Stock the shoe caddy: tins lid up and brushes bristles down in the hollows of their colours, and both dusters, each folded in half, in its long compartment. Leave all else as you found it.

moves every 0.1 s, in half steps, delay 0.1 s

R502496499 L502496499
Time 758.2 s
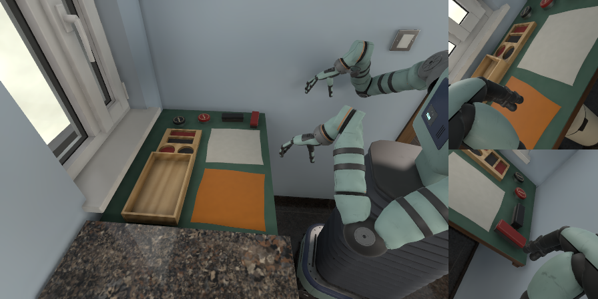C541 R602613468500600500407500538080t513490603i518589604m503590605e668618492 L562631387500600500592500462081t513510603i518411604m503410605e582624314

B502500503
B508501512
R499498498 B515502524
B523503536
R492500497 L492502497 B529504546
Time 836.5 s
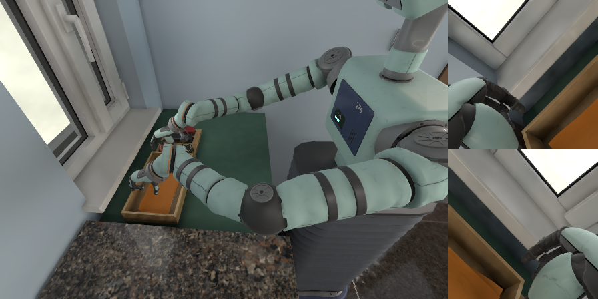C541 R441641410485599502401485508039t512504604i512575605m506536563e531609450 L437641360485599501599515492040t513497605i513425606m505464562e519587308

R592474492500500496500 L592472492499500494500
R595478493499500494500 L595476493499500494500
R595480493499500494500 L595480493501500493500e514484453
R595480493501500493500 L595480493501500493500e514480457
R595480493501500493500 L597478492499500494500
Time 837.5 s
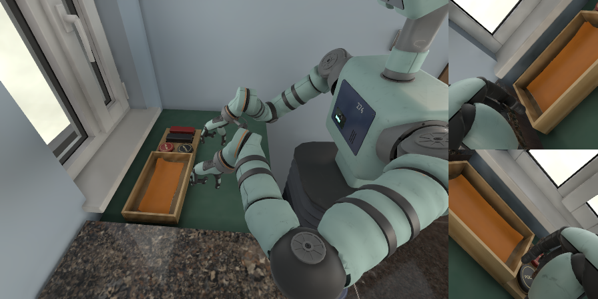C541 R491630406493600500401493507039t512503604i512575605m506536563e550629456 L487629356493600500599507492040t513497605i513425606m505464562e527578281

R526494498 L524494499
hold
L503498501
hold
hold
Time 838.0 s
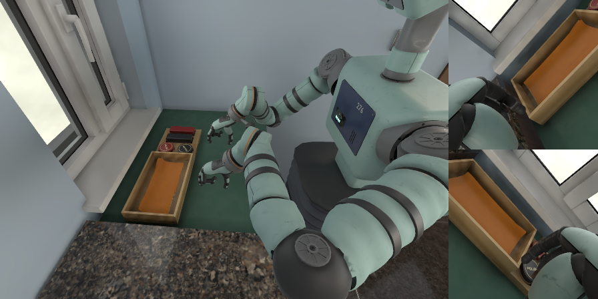C541 R495629406495600501400495507039t512503604i512575605m506536563e552632453 L491629355495600500600505492040t513497605i513425606m505464562e527576280

hold
hold
hold
hold
hold
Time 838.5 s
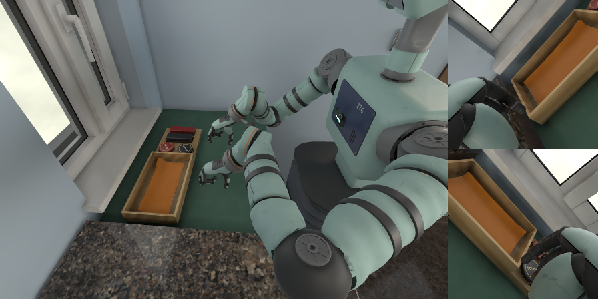C541 R495629406495600501400495507039t512503604i512575605m506536563e552632453 L491629355495600500600505492040t513497605i513425606m505464562e527576280

hold
hold
hold
hold
hold
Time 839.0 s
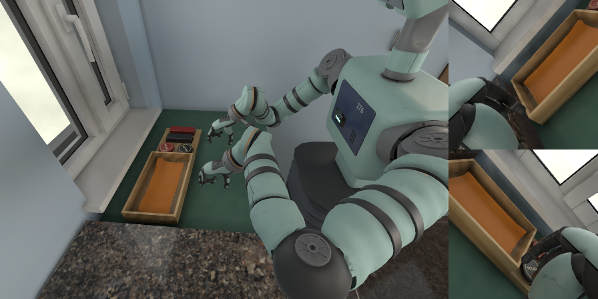C541 R495629406495600501400495507039t512503604i512575605m506536563e552632453 L491629355495600500600505492040t513497605i513425606m505464562e527576280

done
